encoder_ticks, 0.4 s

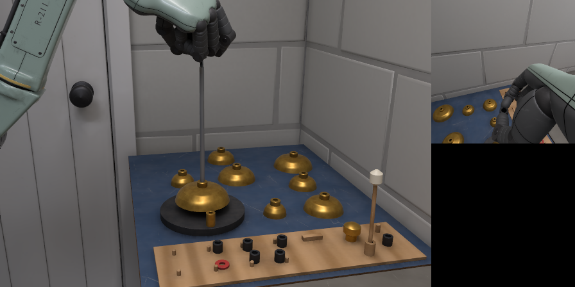R joints 5 16 137 0 -105 46, 597 -6 293, 34 40 -85, 77 -64 0, 2, tips 22 40 128, 25 69 131, 8 54 76, -13 52 67. Torso joints 717. Base. Camera 410 -749 400, 26 91 -32, 96 -27 0
2110,2225,3612,2052,848,2567,2,22,40,128,25,69,131,8,54,76,-13,52,67,717,0,0,2048

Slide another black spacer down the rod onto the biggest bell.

2108,2201,3602,2050,882,2568,0,24,48,125,26,60,126,8,54,75,-13,52,67,717,0,0,2048
